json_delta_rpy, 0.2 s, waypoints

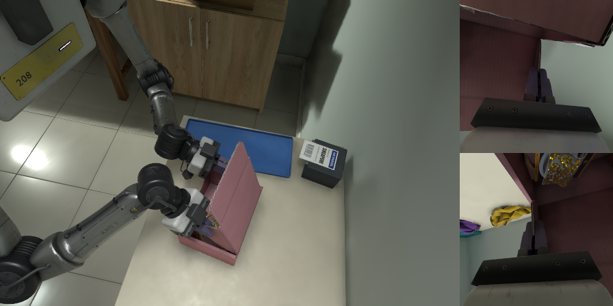R 553 -123 176, 66 1 -76, 3 100 3, 2. L 529 59 155, 95 13 -28, -14 99 -3, 2. Base. Camera 650 -309 856, -17 50 -85, 90 42 7

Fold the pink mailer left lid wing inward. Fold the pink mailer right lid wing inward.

{"right": {"position": {"x": -12.4, "y": -1.2, "z": -15.3}, "rotation": {"roll": 0.2, "pitch": -8.7, "yaw": 0.0}, "grip": 0.00}, "left": {"position": {"x": -9.2, "y": -0.9, "z": -15.6}, "rotation": {"roll": 0.4, "pitch": -8.1, "yaw": 0.0}, "grip": 0.00}, "base": {"forward": -0.1, "left": 0.0, "turn_left": 0.0}}
